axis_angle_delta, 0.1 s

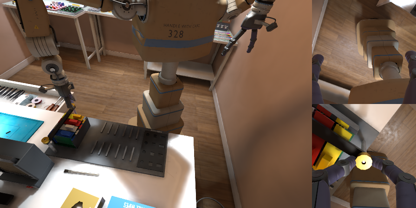R 88 -584 119, 0 0 -100, -100 -4 0, 19, tips 0 -19 145, 0 17 146. L 281 144 438, 0 0 -100, 0 -100 0, 126, tips 0 75 146, 0 -74 147. Base. Camera 682 -431 689, -61 33 -72, 38 92 11

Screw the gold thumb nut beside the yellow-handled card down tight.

right position: 0.0 0.0 0.0; rotation: 0.00 0.00 -1.00 31.0; gripper: 0.5; thumb: 0.0 1.5 -0.6; index: 0.0 -2.3 -1.0
left position: 0.0 0.0 0.0
base: 0.0 0.0 0.0
